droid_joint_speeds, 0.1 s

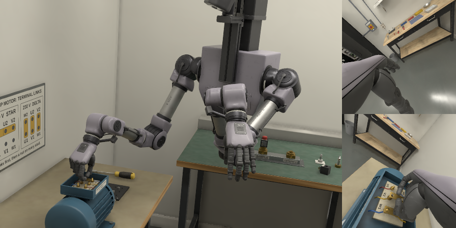R joints 20 11 98 17 -81 -8, 575 -316 211, 0 0 -100, 98 18 0, 2, tips 15 33 109, 22 55 110, 5 45 65, -12 42 57, -28 40 52. L joints 42 -13 102 -36 -110 20, 564 263 422, 0 0 -100, -80 -61 0, 96, tips 15 12 123, 26 -105 124, 5 -106 125, -16 -106 122, -40 -102 103. Torso joints 542. Base. Camera 1650 747 883, -81 -53 -26, -56 83 7

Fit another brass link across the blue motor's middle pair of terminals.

[-0.01, -0.02, 0.01, -0.06, 0.00, 0.07, 1.00, 0.000, 0.000, 0.000, 0.000, 0.000, 0.000, 0.000, 0.000, 0.000, 0.000, 0.000, 0.000, 0.000, 0.000, 0.000, 0.00, 0.00, 0.00, 0.00, 0.00, 0.00, 0.00, 0.000, 0.000, 0.000, 0.000, 0.000, 0.000, 0.000, 0.000, 0.000, 0.000, 0.000, 0.000, 0.000, 0.000, 0.000, 0.000, 0.000, 0.000, 0.00]
